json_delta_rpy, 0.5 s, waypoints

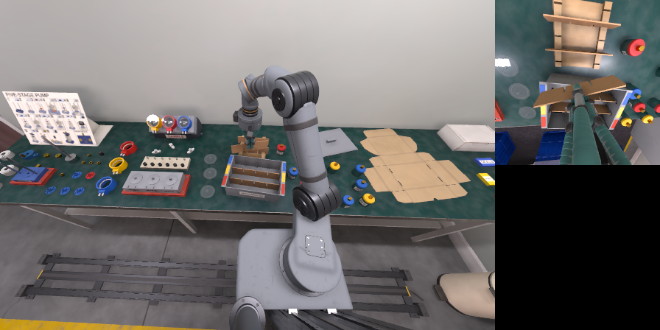R 569 157 151, -1 -1 -100, 66 -75 0, 7. Base. Head 0 54. Camera 13 169 764, 58 0 -81, 0 -100 0

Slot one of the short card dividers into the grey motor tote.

{"arm": {"position": {"x": -47.9, "y": 14.7, "z": 1.6}, "rotation": {"roll": 0.2, "pitch": 0.5, "yaw": 32.7}, "grip": 0.00}, "head": {"pan": -0.1, "tilt": 0.0}}
